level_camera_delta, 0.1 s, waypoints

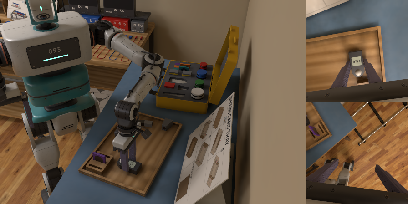R -489 715 790, 0 100 0, -88 0 -48, 128. L -90 900 806, 0 100 0, -42 0 -91, 45. Base. Camera 934, 0 60 80, 100 0 0

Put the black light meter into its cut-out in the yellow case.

L500500500500500500472 B500500500
